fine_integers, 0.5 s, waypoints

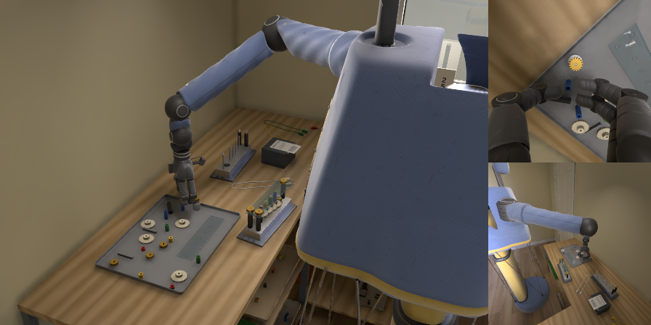R 725 -339 55, 1 0 -100, -69 72 0, 21, tips 0 -23 159, 15 21 160, -15 21 161. Base. Camera -69 1045 1127, 32 -80 -50, -93 -38 1
72490,-33939,5516,-11695,29067,6,2086,0,-2261,15891,1517,2053,16005,-1517,2097,16054,0,0,0

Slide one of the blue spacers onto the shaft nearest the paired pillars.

72593,-34078,1015,-11697,29065,12,2050,0,-2336,15891,1517,2063,15997,-1517,2083,16056,-7,2,0
